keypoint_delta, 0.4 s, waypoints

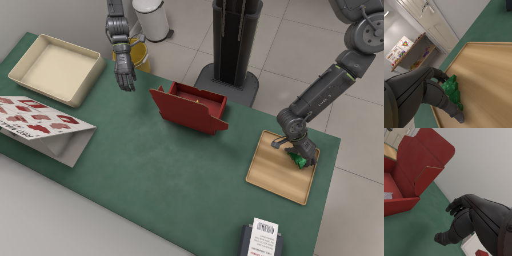R -299 726 467, 2 94 -34, 6 -34 -94, 52, tips 13 7 105, 18 72 105, 3 72 105, -10 72 102, -23 74 92. L 313 849 192, 0 100 0, -76 0 65, 74, tips 12 5 105, 20 -81 105, 5 -82 105, -8 -33 55, -18 -33 50. Base. Camera 869, -9 93 35, 100 9 0

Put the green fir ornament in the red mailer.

R500500500501498496500501504t500500500i500500500m500500500l500501500 L500500500504500497497500503t501504499i500501500m500508500r500500500l501500500 B500500500
